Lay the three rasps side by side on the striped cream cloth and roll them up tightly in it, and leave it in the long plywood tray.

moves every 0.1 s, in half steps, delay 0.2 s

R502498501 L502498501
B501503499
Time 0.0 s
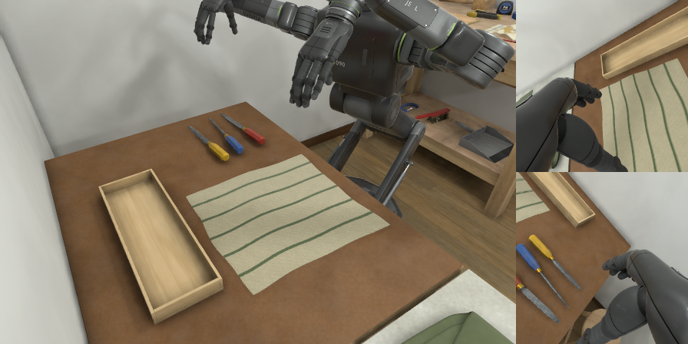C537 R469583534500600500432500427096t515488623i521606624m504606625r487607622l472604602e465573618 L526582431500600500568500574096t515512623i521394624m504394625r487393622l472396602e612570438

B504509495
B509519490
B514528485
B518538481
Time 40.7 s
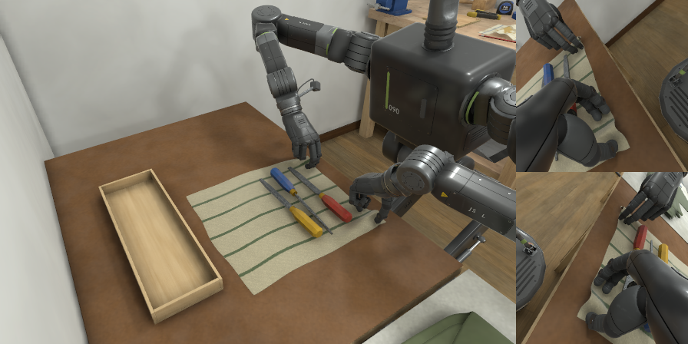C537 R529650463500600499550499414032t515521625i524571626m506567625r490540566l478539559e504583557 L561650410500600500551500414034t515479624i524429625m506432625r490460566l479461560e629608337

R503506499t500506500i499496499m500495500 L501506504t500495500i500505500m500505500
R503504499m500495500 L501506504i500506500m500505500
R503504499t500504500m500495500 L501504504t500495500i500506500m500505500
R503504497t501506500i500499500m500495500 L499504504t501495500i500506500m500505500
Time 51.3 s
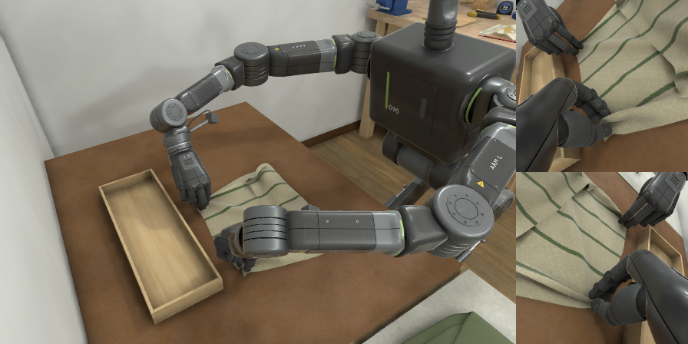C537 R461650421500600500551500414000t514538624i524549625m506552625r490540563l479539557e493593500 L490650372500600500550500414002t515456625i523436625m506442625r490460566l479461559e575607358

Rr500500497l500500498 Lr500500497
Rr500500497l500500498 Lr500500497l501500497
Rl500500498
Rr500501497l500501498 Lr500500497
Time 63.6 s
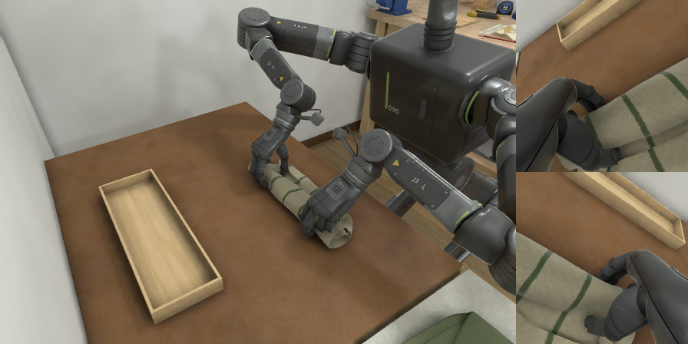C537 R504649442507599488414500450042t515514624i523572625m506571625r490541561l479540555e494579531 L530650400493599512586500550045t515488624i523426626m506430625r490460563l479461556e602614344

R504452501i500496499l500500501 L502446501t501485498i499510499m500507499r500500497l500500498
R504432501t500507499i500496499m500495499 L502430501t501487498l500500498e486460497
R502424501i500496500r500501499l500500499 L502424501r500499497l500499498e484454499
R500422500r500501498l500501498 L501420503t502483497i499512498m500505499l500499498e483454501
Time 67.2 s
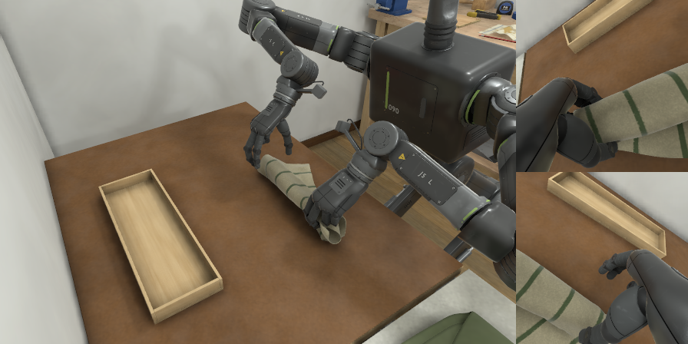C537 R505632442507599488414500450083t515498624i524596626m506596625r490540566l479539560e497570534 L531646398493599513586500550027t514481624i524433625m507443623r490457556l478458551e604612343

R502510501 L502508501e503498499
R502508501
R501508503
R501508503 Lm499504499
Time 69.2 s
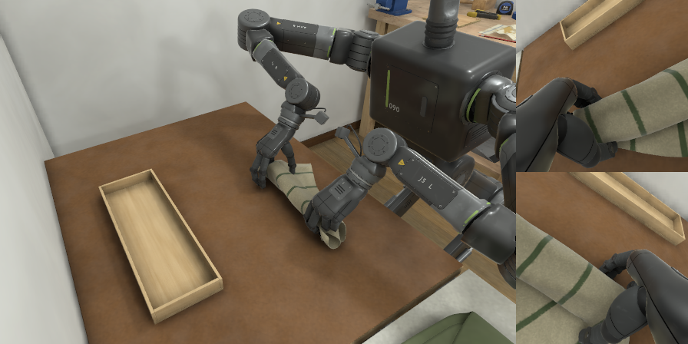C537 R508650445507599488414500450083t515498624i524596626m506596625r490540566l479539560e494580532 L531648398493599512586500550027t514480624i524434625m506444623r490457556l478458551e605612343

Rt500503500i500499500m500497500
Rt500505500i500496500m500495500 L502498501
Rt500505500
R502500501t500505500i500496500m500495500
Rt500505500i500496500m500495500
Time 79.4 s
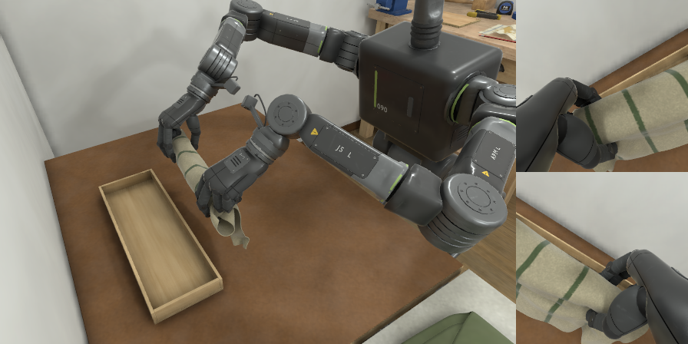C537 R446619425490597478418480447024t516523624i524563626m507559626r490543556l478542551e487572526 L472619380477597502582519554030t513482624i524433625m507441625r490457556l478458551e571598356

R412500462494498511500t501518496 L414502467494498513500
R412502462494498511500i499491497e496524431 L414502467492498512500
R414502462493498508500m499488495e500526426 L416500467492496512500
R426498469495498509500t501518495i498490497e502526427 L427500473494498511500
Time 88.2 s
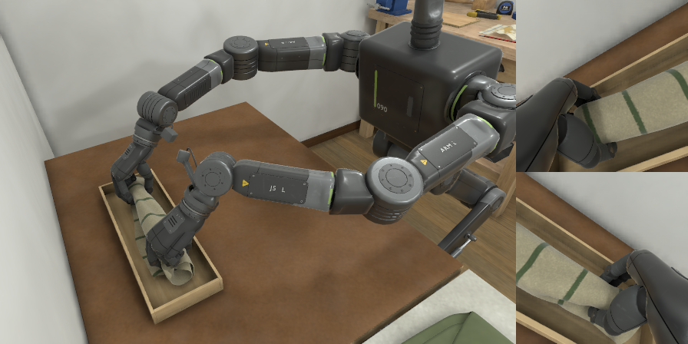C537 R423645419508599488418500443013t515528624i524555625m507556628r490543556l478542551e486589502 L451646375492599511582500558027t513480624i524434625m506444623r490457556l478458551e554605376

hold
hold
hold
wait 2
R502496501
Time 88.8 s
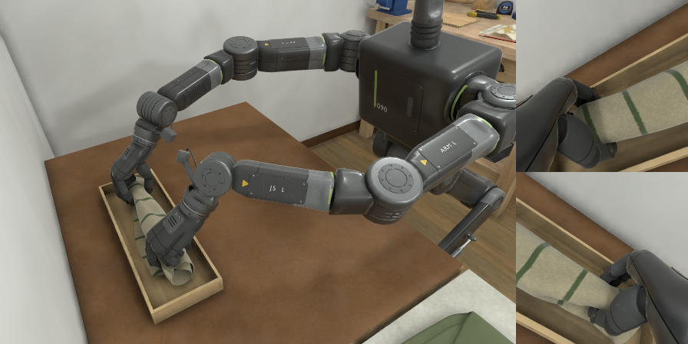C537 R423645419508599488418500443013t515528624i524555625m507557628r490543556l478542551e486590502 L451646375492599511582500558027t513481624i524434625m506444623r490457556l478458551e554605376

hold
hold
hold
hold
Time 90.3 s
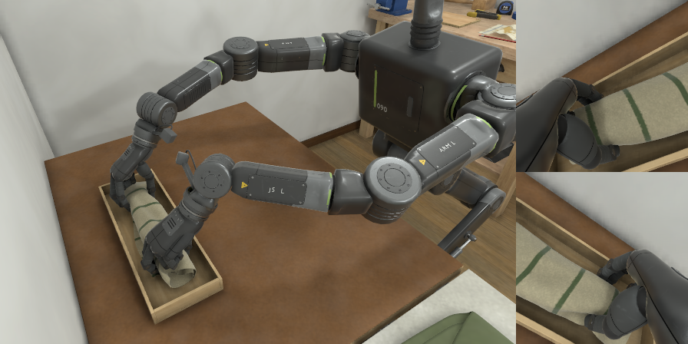C537 R423646419508599488418500443063t515507625i525585626m507584627r490540562l478539556e486590502 L450647375492599511582500558059t515491625i525416626m507418626r490460562l479461557e554605376

R502496501t500501500m500504499r500500502l501500502 L503496499t500499500i500501500r500500502
Rr500500502 Li500502500r500500502
Rr500500502l501500502 L502494501
Rl500500501 L502494501i500501500r500500501
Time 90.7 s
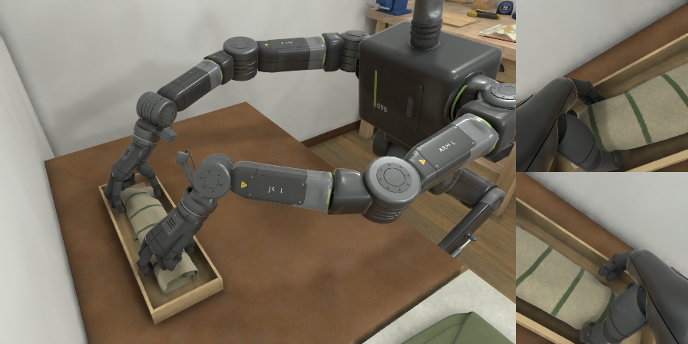C537 R423645419508599489418500443077t515500624i523592625m506592625r490540564l479539558e486590502 L450647375492599511582500558069t515495624i524410625m507412625r490460565l478461560e554605377

L502494501
L503494499
R502494501 L503492499
R502490501 L503490499
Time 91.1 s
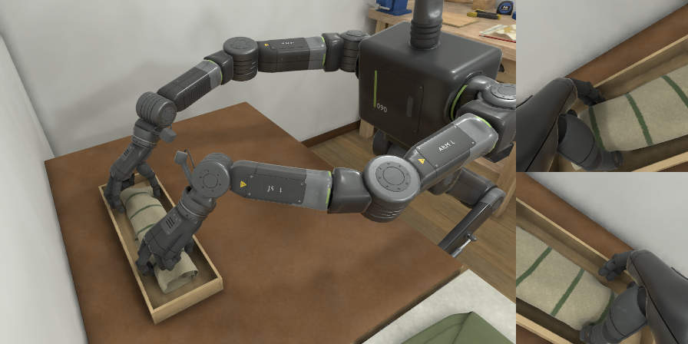C537 R423645419508599489418500443077t515501624i523592625m506593625r490540566l479539559e486590502 L450646375492599511582500558069t515495625i524411625m507412625r490460566l478461560e554604377

R504470499 L504474501
R506450502 L504456501
R513428513 L510436501
R523420525 L521426505
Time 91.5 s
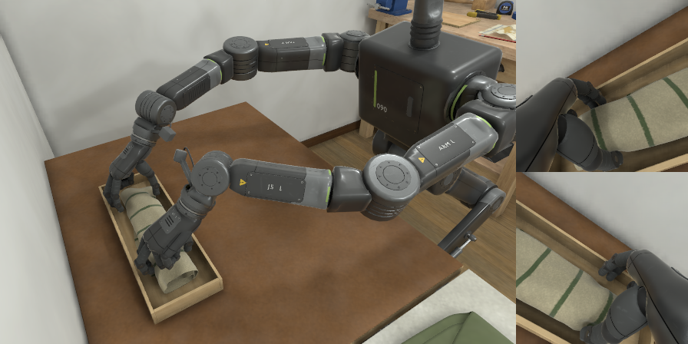C537 R423642419508599488418500443077t515501624i523592625m506593625r490540566l479539559e486587502 L450643375492599511582500557069t515495625i524411625m507412625r490460566l478461560e553602377

R536424542500502500500e499452559 L540428507500502500500
R546436556 L556438510
R552448564500504500500 L568450512500504500500
R554454565 L571458516e540494450
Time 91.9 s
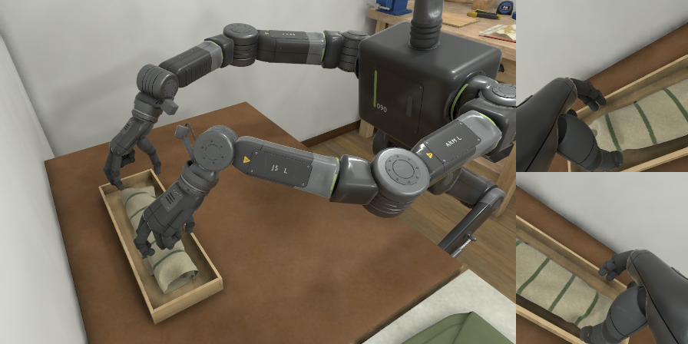C537 R428627425508599488417500444077t515501624i523592625m506593625r490540566l479539559e486578515 L455629376492599511582501557069t515495625i524411625m507412625r490460566l479461560e558598370

R553454567501504498500 L573462514501504498500e541492455
R554456565 L573462514503504499500e539494460
R548460558503502499500 L575460515503504499500e539494465
R541468548503502499500 L575462517501504498500e536494468
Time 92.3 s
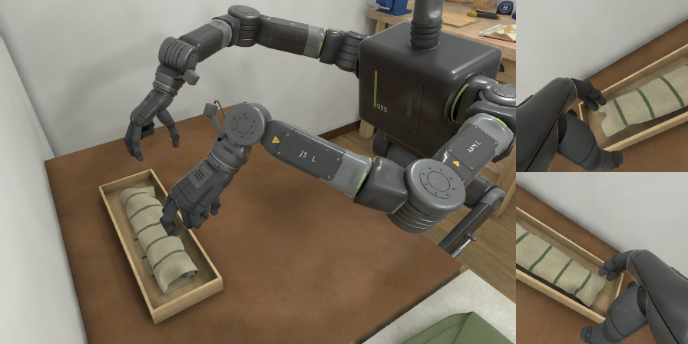C537 R438617439507599488416499446077t515501624i523592625m506593625r490540566l479539559e488573533 L469620379492599511583501555069t515495625i524411625m507412625r490460566l479461560e567597360

R528476531 L563466513e529492476
R518486521 L553474512501502498500e524494481
R509490510 L538480507
L526488505
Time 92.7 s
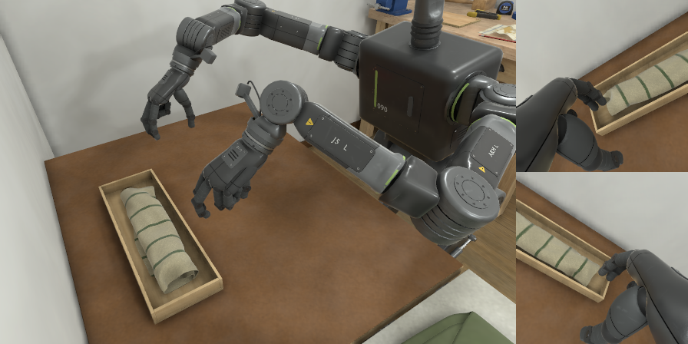C537 R445612447507599488415500447077t515501624i523592625m506593625r490540566l479539559e491571541 L483613382492599511585501553069t515495625i524411625m507412625r490460566l479461560e573595354

R504496499500500500500 L514492503500502500500
hold
R502498501
hold
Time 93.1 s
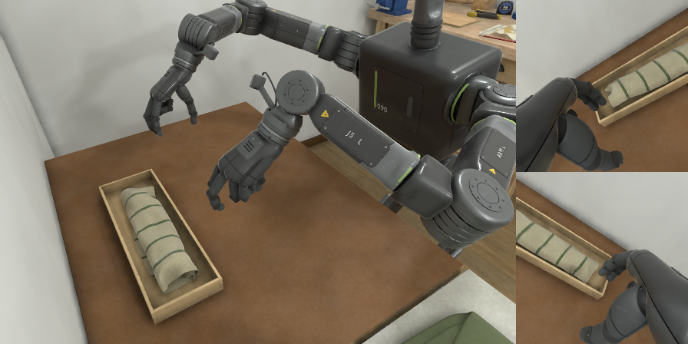C537 R446611448507599488415500447077t515501624i523592625m506593625r490540566l479539559e491571541 L487611383492599511585501553069t515495625i524411625m507412625r490460566l479461560e575595353

hold
hold
hold
hold
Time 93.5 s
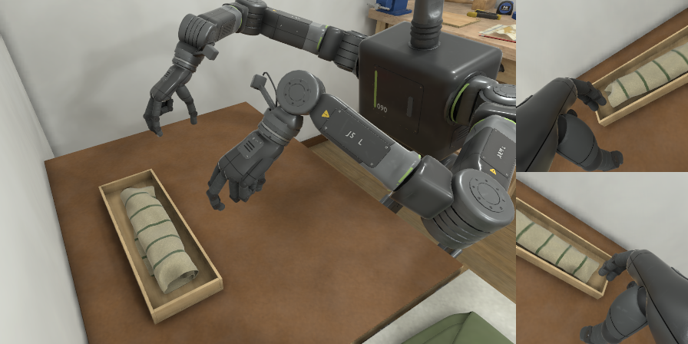C537 R446611448508599488415500447077t515501624i523592625m506593625r490540566l479539559e491571541 L487611383492599511585501552069t515495625i524411625m507412625r490460566l479461560e575595353

hold
hold
hold
hold
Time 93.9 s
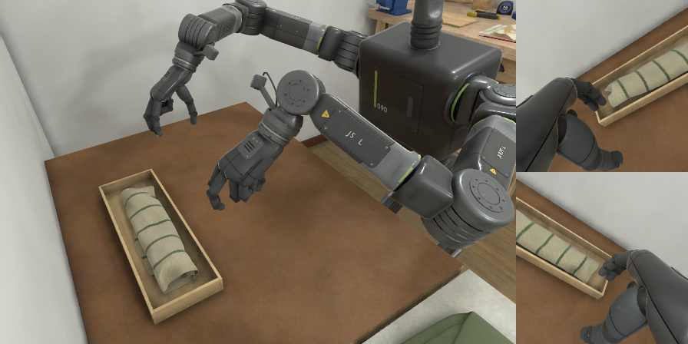C537 R446611448508599488415500447077t515501624i523592625m506593625r490540566l479539559e491571541 L487611383492599511585501552069t515495625i524411625m507412625r490460566l479461560e575595353

hold
hold
hold
hold
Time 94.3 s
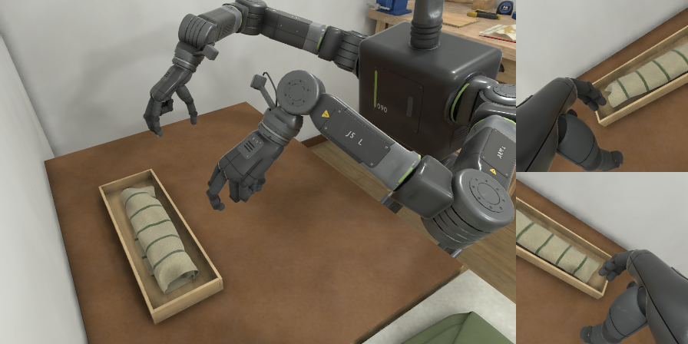C537 R446611448508599488415500447077t515501624i523592625m506593625r490540566l479539559e491571541 L487611383492599511585501552069t515495625i524411625m507412625r490460566l479461560e575595353

done
